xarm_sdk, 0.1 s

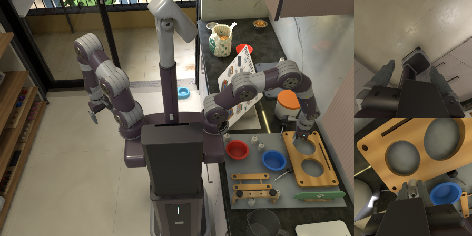R 47 -608 95, 0 0 -100, -96 28 -1, 27. L 231 368 145, 1 0 -100, 64 -77 0, 94. Base. Camera -741 -26 1260, 64 1 -77, -4 -100 -4
right.set_servo_cartesian([47.3, -607.8, 95.2, -179.7, -0.1, -106.3])
right.set_gripper_position(244)
left.set_servo_cartesian([231.5, 368.1, 145.4, 179.8, -0.6, 39.6])
left.set_gripper_position(850)
base.move(0.0, 0.0, 0.0)

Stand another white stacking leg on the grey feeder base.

right.set_servo_cartesian([54.0, -607.8, 94.8, -180.2, -0.3, -106.3])
right.set_gripper_position(12)
left.set_servo_cartesian([238.4, 368.2, 143.7, 180.1, -0.3, 39.6])
base.move(39.5, 0.0, 0.0)
